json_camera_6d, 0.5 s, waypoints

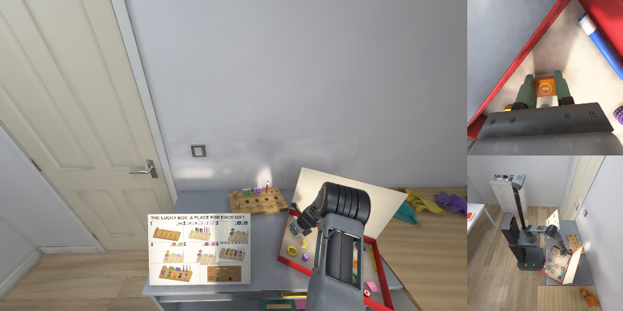R 333 399 831, -10 69 71, 90 -24 36, 32. Base. Camera 808, 0 -85 -53
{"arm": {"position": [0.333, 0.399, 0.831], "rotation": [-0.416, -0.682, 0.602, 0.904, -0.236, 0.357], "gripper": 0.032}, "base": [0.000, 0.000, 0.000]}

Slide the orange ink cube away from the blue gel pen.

{"arm": {"position": [0.318, 0.406, 0.820], "rotation": [-0.631, -0.609, 0.481, 0.758, -0.353, 0.548], "gripper": 0.026}, "base": [0.000, 0.000, 0.000]}
